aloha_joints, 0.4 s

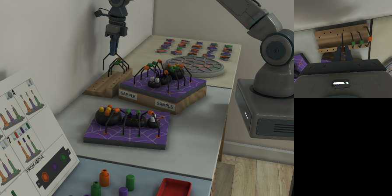R joints 29 49 11 68 -8 58 -3, 668 -256 947, 9 -2 -100, -26 -97 -1, 12. Torso joints 520. Base. Camera 465 1450 1419, 3 -93 -36, -100 -5 5
[0.507, 0.856, 0.187, 1.189, -0.144, 1.020, -0.058, 0.11, 0.520, 0.000, 0.000, 0.000]

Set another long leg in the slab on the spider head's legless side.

[0.336, 0.632, 0.082, 1.476, -0.099, 0.957, 0.518, 0.00, 0.520, 0.000, 0.000, 0.000]
